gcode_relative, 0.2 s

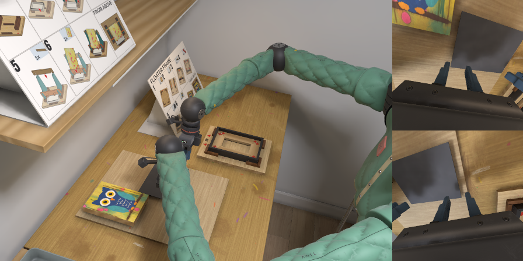R 759 -88 65, 0 15 -99, -2 -99 -15, 36. L 762 85 65, 0 -16 -99, -2 -99 16, 36. Base. Camera 504 957 1008, 17 -78 -60, -95 -28 10

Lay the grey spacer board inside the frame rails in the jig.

T1 G91 G1 X-0.5 Y8.3 Z-15.1 A0.4 B-0.6 C0.0 S35.9
T2 G91 G1 X-1.8 Y-1.5 Z-15.1
